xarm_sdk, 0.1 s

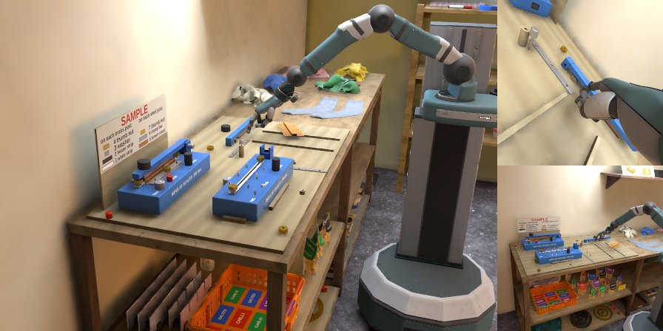R 254 -667 47, 0 0 -100, 26 -97 0, 0, tips 33 78 95, 28 110 121, 5 40 64. Base. Camera 2175 -101 701, -88 -29 -37, -32 95 1
arm.set_servo_cartesian([253.8, -667.3, 47.0, -179.8, 0.0, 14.9])
arm.set_gripper_position(0)
arm.move_thumb(32.6, 77.9, 94.6)
arm.move_index(28.3, 110.3, 121.2)
arm.move_middle(5.1, 40.1, 63.9)
base.move(0.0, 0.0, 0.0)

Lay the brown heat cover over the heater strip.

arm.set_servo_cartesian([252.9, -667.7, 37.9, -179.9, -0.2, 15.0])
arm.move_thumb(33.0, 77.5, 94.3)
arm.move_index(28.2, 110.2, 121.3)
arm.move_middle(5.0, 40.2, 64.7)
